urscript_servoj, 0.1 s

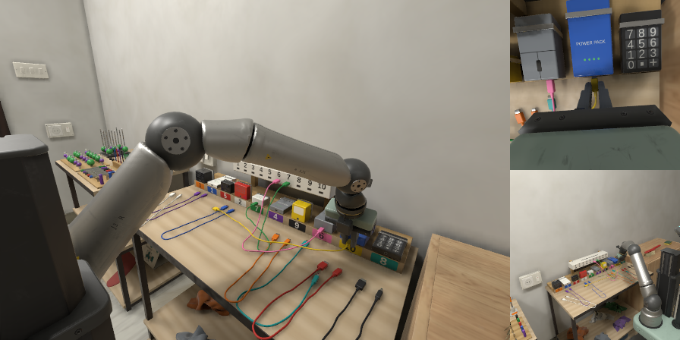R joints 105 36 -22 76 30 55 -46, -244 -605 51, 1 -36 -93, -100 -1 0, 12. Torso joints 247. Base. Camera -393 -30 423, 62 -72 -31, -76 -65 2
servoj([1.8282, 0.6318, -0.3891, 1.3231, 0.5236, 0.9579, -0.8013])
rq_move(228)
set_torso([0.247])
set_base([0.000, 0.000, 0.0000])

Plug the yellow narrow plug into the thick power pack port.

servoj([1.8346, 0.6423, -0.3779, 1.3090, 0.5416, 0.9426, -0.8059])
rq_move(255)
set_base([0.000, 0.000, 0.0001])
